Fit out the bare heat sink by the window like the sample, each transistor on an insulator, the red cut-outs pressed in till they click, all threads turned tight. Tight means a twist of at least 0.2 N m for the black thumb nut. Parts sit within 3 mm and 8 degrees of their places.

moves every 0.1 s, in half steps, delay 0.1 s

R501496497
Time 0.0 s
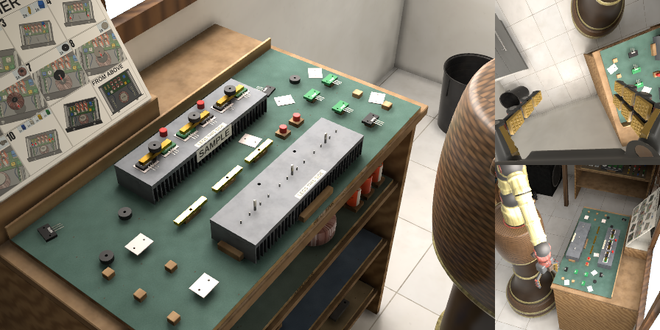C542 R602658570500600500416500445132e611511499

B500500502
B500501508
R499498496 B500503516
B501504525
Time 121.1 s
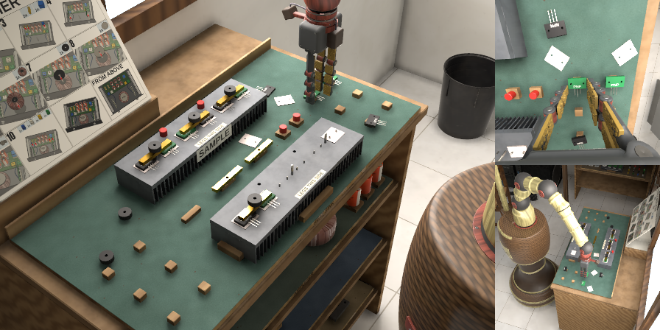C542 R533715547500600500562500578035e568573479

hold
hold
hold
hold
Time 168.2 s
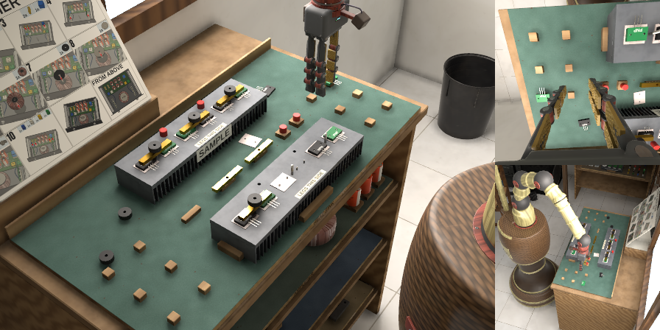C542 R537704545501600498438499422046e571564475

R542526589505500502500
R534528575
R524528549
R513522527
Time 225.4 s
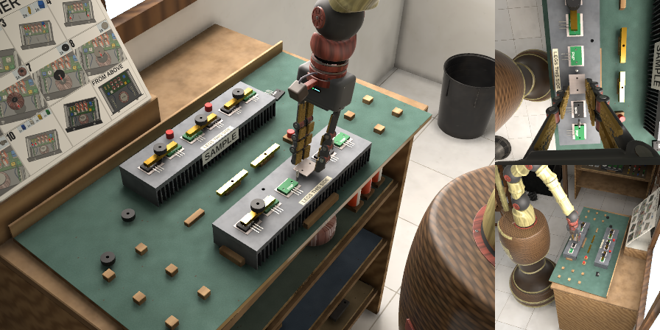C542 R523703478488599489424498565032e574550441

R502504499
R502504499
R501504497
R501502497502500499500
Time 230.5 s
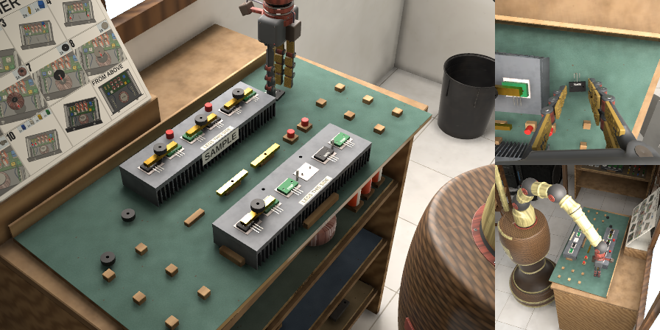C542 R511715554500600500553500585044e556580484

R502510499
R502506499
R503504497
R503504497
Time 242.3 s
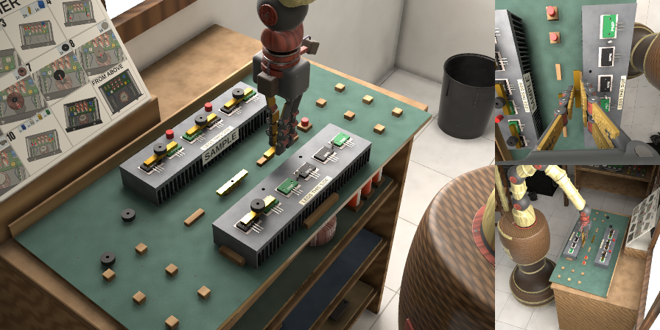C542 R511698481500600501577501436011e566549439

R536492432
R528504450
R518508469
R507504486
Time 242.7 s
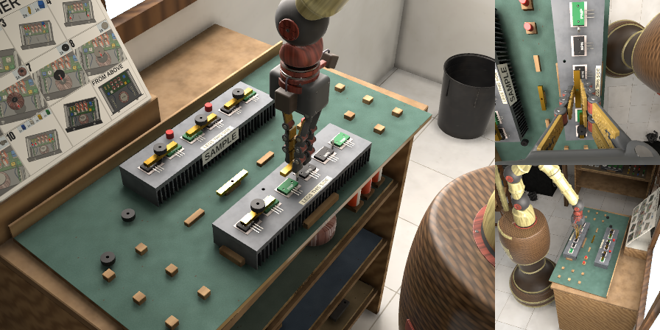C542 R516698470500600500577500436011e570547433

hold
R501496497
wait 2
R504498499
R504502499
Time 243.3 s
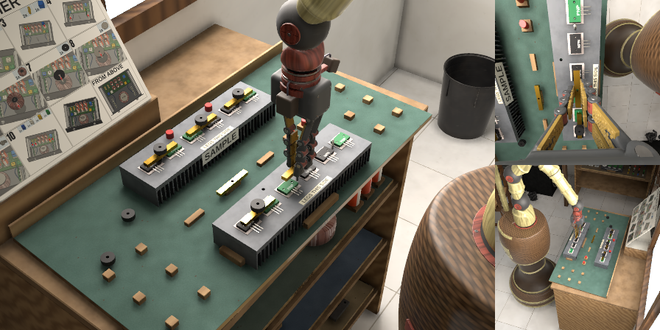C542 R516698470500600500577500436011e570547433

R504506499
R501506497503500501500
R501506497
R502506499
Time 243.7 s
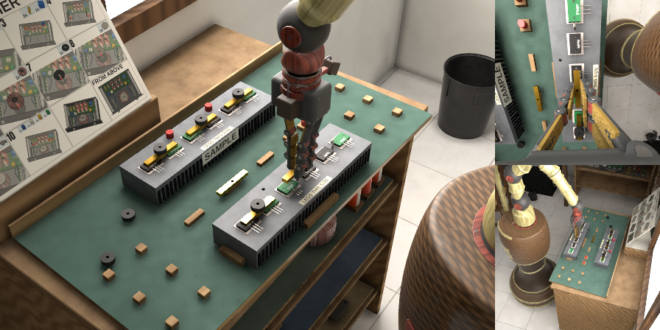C542 R516700470500600501576501436011e569548433

R504508499
R504510499
R504510499
R502508499
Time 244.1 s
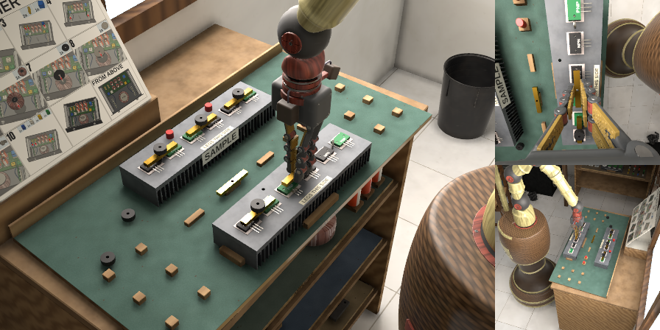C542 R516702470500600501577501436011e568549434

R502506499
hold
R502500499
hold
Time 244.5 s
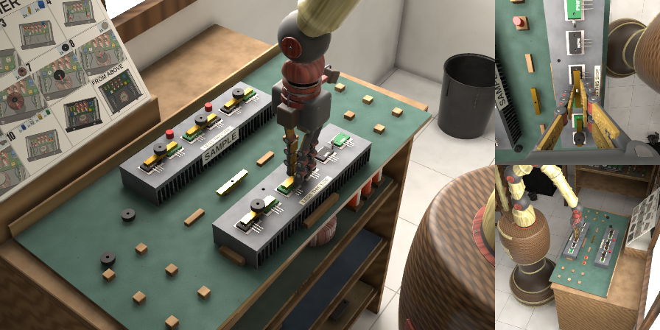C542 R516704470500600501577501436011e567549435

hold
R502496499
hold
hold
hold
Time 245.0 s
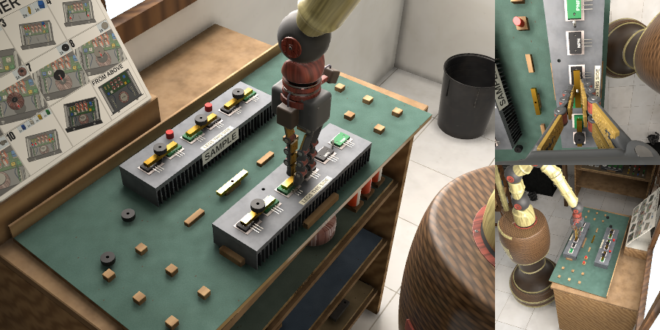C542 R516704470500600501577501436011e567549435

R502498499500500500510
R502498499500500500506
hold
hold
hold
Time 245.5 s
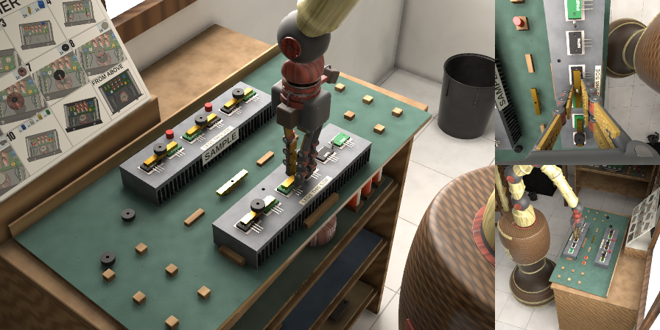C542 R516704470500600501577501436022e567549435

hold
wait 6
R504496499
hold
hold
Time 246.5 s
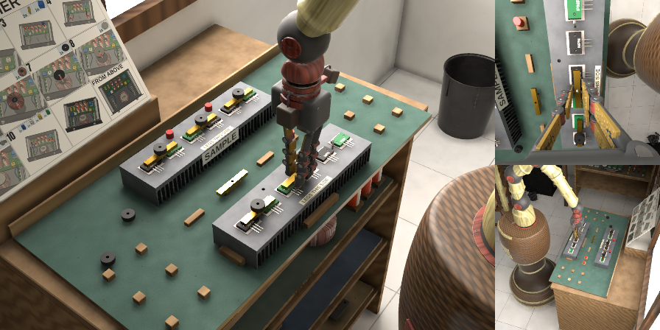C542 R516704470500600501577501436018e567549435

R502496499
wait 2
R502484499
R499470498500500500503
R484456502
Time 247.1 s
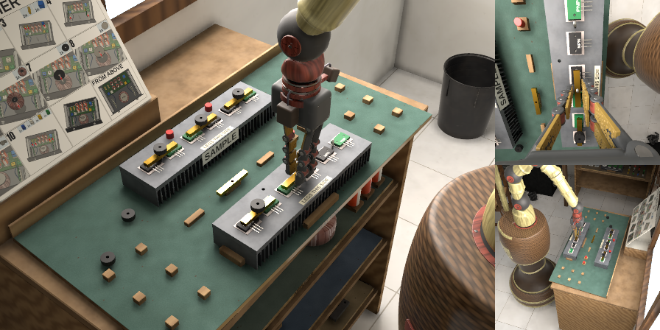C542 R516701470500600501577501436018e568548434

R466456507
R435476519
R411504526
R401530528498500501500
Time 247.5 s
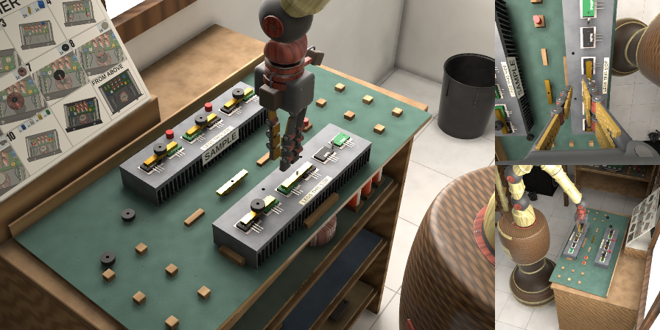C542 R501698474500600501577500436021e563549436

R406540528
R427550522
R448554514
R471548507
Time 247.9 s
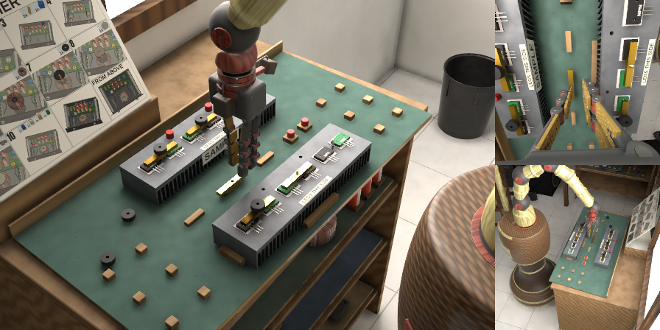C542 R487708478501600500577499436021e548559443

R488534503
R500516500
hold
hold
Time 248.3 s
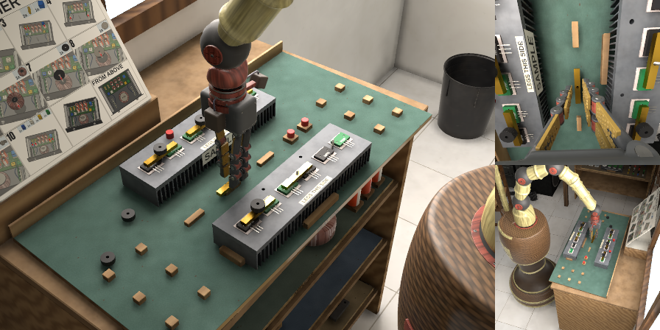C542 R486712478500600500577500436021e545562444

R502502499500502500500
R502508499
R502512499
R502510499
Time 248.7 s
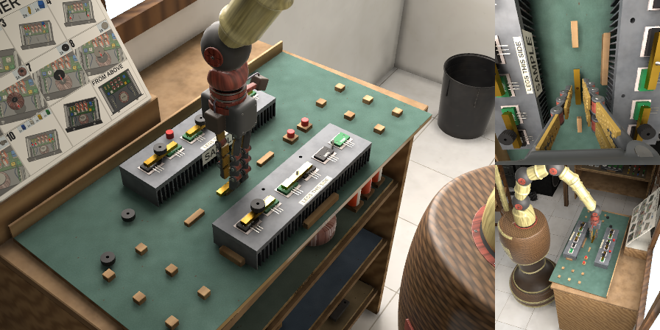C542 R486714478500600500576500435021e544563445

R502508499
R502506499
hold
hold
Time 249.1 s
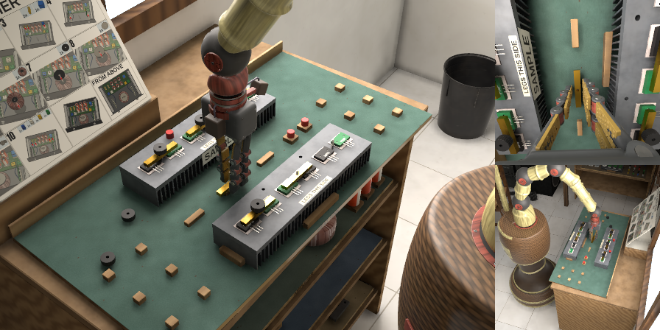C542 R486716479500600500576500435020e543565445

R504496499500500500480
hold
hold
hold
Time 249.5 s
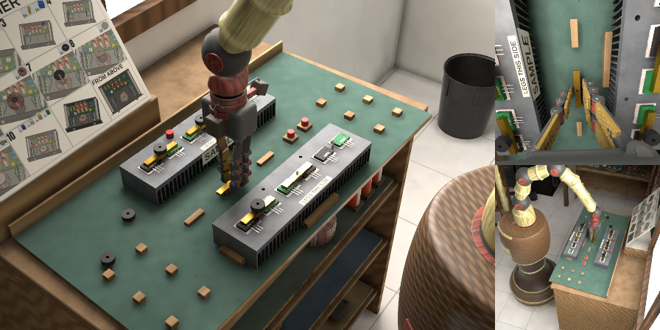C542 R486716478500600500576500435021e543565445

hold
hold
hold
hold
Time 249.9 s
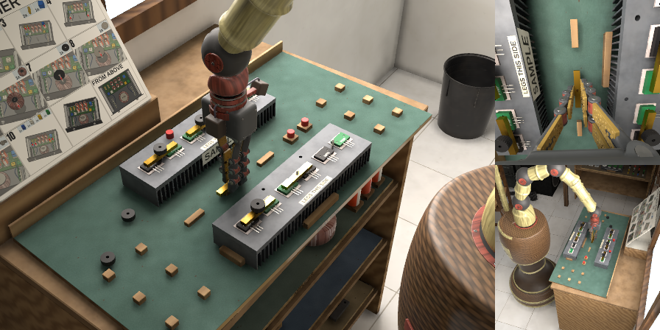C542 R486716478500600500576500435012e543565445

hold
hold
hold
hold
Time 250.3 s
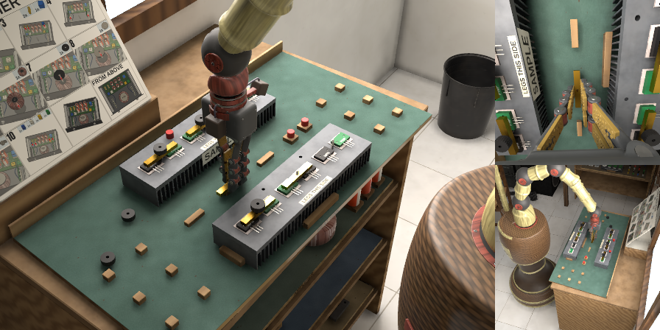C542 R486716478500600500576500435011e543565445

R502482499
R506464500
R523442504
R547432510
R574432518
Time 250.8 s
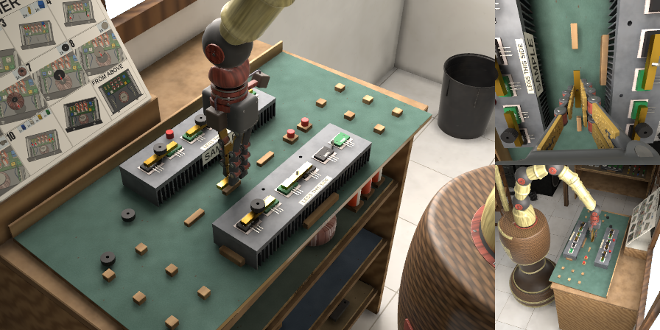C542 R489708479500600500576500435011e550558443

R593442524
R605458527
R608468528
R610478528499500498500
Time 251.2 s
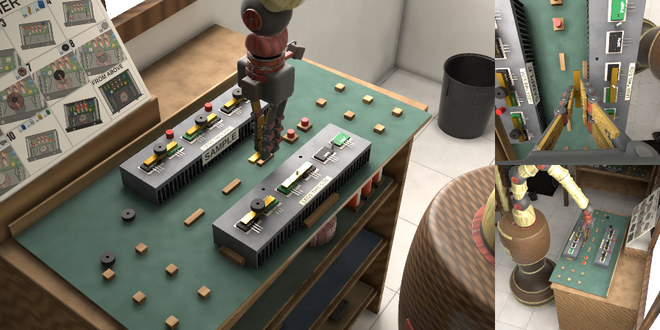C542 R507698484499600500576501435011e565550441

R610484528
R605494525
R591502522
R564510516
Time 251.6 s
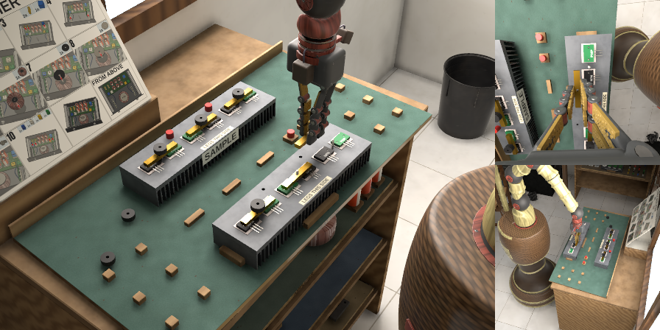C542 R530696491499600499576501435011e576547440

R540514508
hold
R506502500
hold
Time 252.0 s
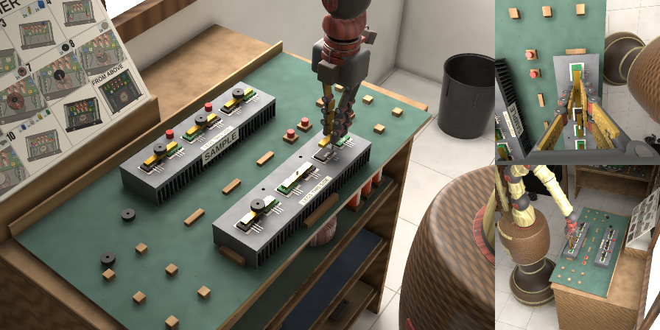C542 R535698492500600499576500435011e577547442

hold
R504498499
R504502500500498500500
R502506499
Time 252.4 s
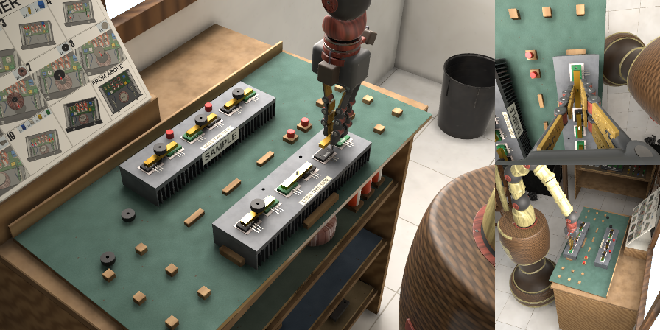C542 R535699492500600500576500435011e577547442

R502506499
R502506499
R504506499
R504508499
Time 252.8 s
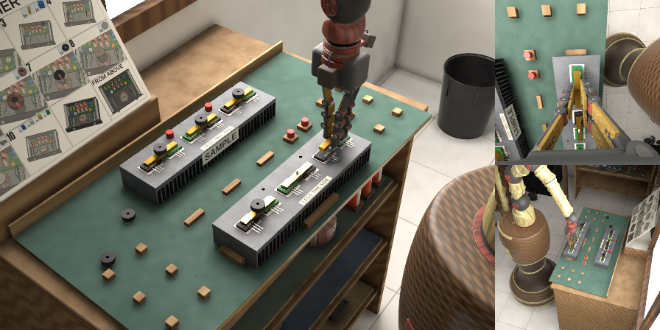C542 R535701492500600499577500436011e576548443

R502508499
R502508499
R501508497
R501508497
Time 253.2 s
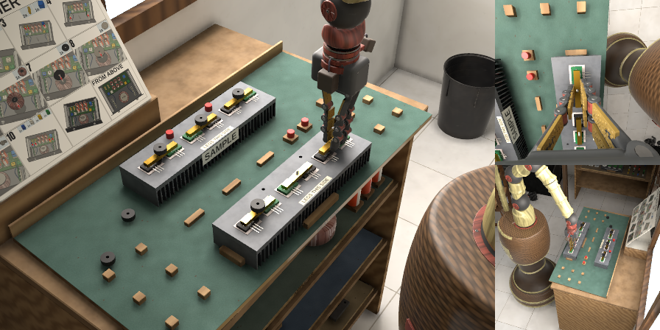C542 R535703492500600499576500436011e575549444

hold
hold
R504498499501500502510
R504498499501500502506
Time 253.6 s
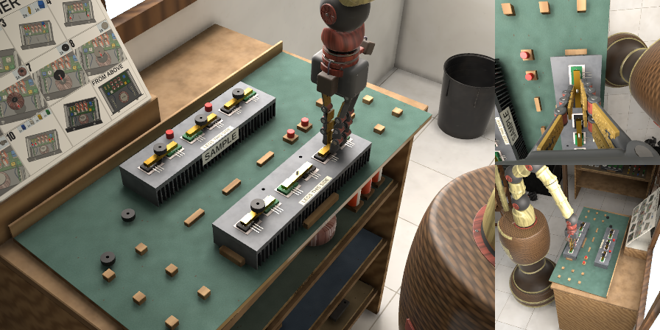C542 R535704492500600500576500436011e574550445

hold
hold
hold
hold
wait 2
